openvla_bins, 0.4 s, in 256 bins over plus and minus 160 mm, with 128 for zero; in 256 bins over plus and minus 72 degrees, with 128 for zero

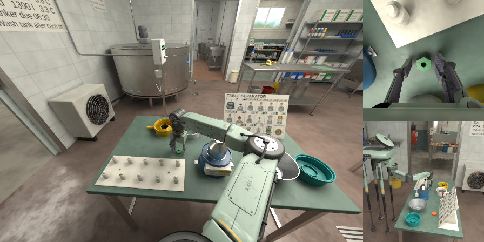R -17 178 734, 0 81 58, -91 -24 34, 54. Base. Camera 588, 0 -81 -58

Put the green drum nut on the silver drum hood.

128 128 129 128 128 128 50 128 128 128
